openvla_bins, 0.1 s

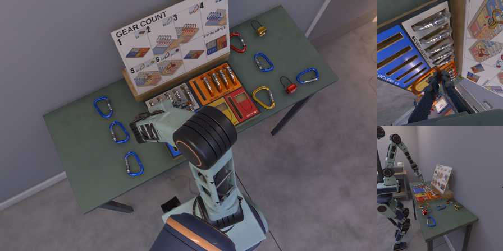R -16 -76 1097, 40 -31 86, -40 -91 -14, 8. Base. Camera 1143, 0 -32 -95

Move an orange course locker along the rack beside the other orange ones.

138 111 135 128 130 128 0 128 128 128
